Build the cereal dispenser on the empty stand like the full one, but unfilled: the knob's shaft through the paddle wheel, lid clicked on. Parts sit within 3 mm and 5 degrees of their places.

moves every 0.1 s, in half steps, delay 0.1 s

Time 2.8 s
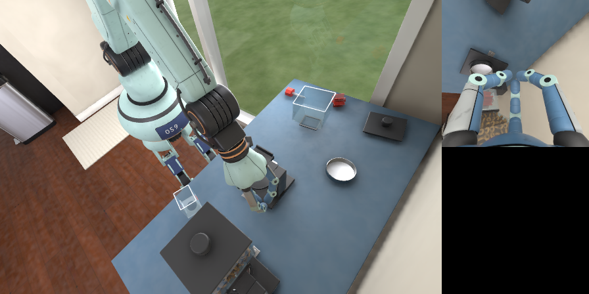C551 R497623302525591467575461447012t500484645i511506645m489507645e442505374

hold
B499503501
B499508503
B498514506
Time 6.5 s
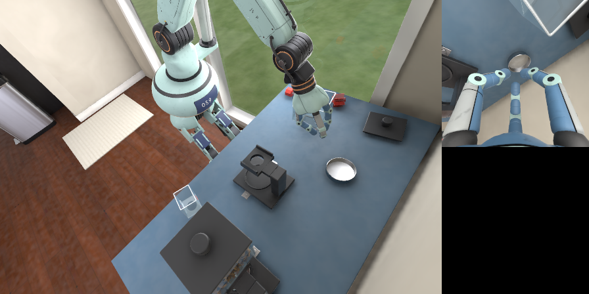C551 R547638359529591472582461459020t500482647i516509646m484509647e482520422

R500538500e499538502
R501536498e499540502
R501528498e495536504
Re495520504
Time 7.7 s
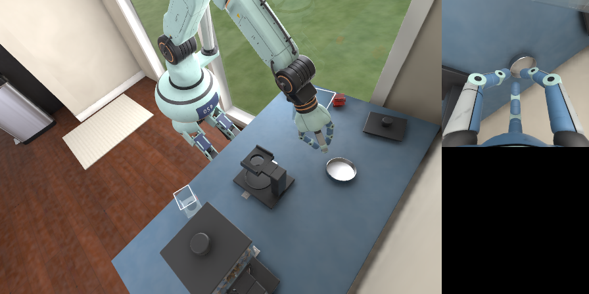C551 R548648351531592476581461455020t500482647i516509646m484509647e482534418

R508518474508500496500
hold
hold
hold
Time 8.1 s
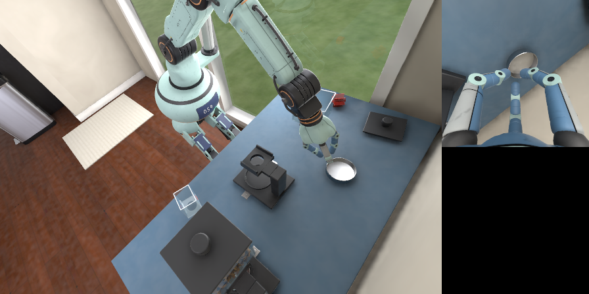C551 R549651347533592481580462453020t500482647i516509646m484509647e483540412

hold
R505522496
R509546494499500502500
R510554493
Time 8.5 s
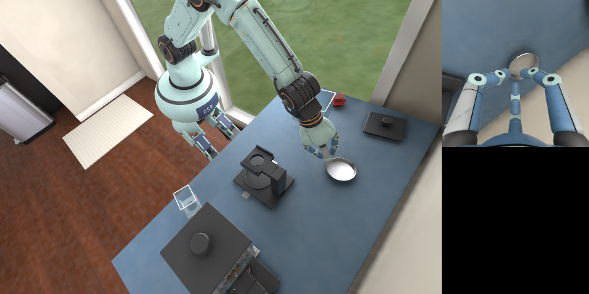C551 R550654346533592481580462453020t500482647i516509646m484509647e484541412

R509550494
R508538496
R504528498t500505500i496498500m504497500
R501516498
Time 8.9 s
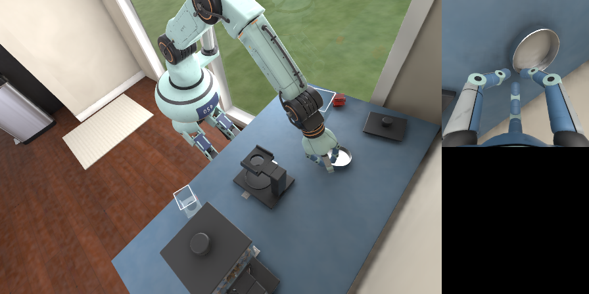C551 R552664345533593481580462454020t500482647i516509647m484509647e488548408

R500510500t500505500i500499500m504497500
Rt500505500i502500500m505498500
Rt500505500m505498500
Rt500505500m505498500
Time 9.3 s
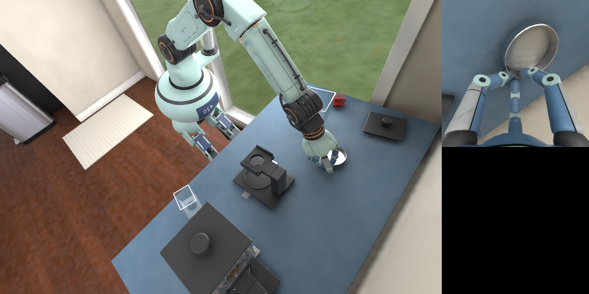C551 R552666345533593481580462454012t500488647i516509647m489506647e488550408

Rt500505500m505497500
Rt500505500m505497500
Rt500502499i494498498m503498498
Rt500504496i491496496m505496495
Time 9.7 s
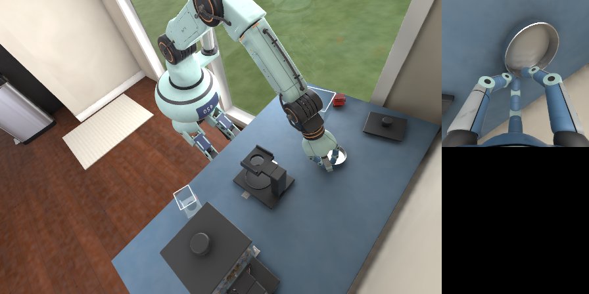C551 R552666345533593481580462454007t500493648i518509647m494504648e488550408

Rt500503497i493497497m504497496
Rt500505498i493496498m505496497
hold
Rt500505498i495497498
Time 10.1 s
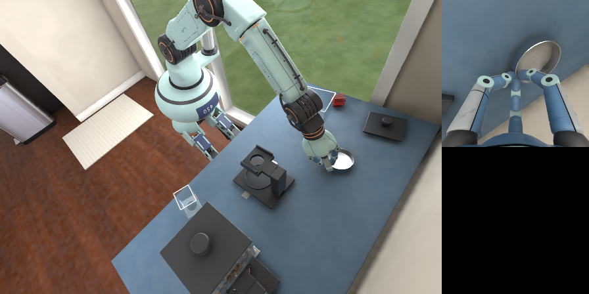C551 R552666345533593481580462454002t500493646i512507646m495504646e488550408

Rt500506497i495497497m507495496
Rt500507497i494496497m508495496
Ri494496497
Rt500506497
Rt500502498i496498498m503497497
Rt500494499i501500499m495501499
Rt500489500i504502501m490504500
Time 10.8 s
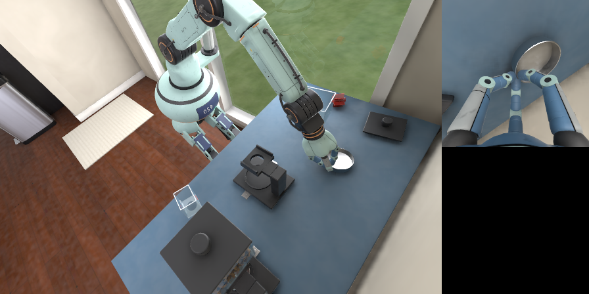C551 R552666345533593481580462453002t500493647i511507646m495504647e488550408

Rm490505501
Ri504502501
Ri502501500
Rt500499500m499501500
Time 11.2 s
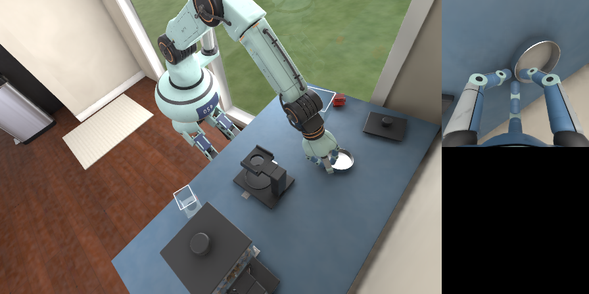C551 R552666345533593481580462453018t500483647i515508647m486508647e488550408

hold
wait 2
R500480500
R499462502502496501500
R494456513502480501500
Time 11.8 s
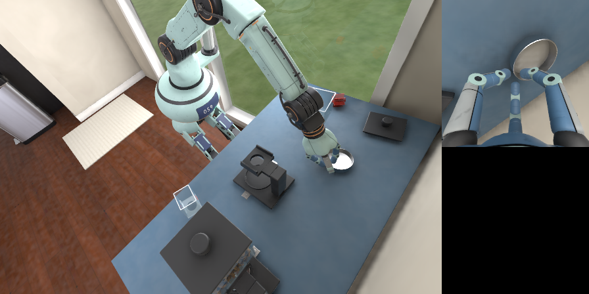C551 R552663345533592481580462454020t500482647i516509646m485509647e488549408

R489460522501464498500
R492474531501462498500
R499488533502468501500
R501498523502482501500
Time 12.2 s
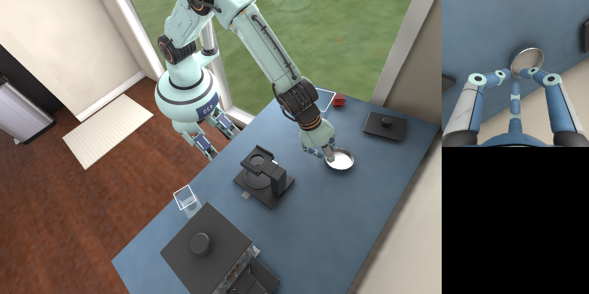C551 R551655351537592490589462473020t500482647i516509646m485509647e484543410

hold
hold
hold
hold
R506526499500498500500
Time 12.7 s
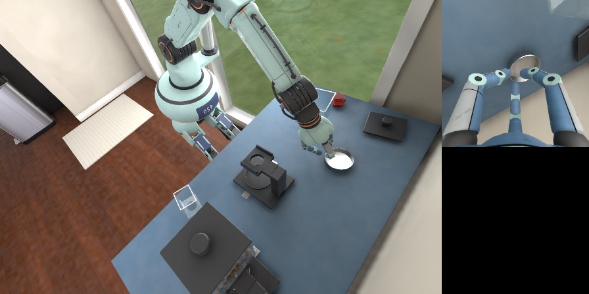C551 R551655353537593492590462478020t500482647i516509646m485509647e484542411

R510550497
R510550497
R508536499t500505500i496498500m505497500
R506520499
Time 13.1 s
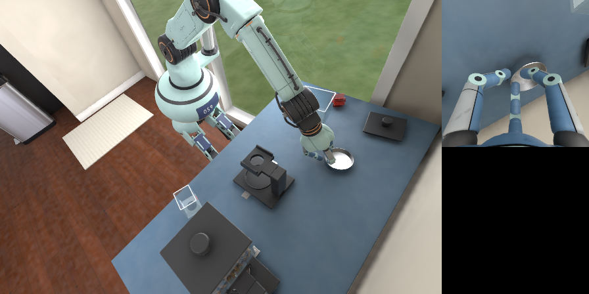C551 R552664352537593493590463479020t500482647i516509646m485509647e486547408

R501510498t500505500
Rt500499500i496497500m505497500
Rt500499500i496497500m505496500
Ri496497500m505496499
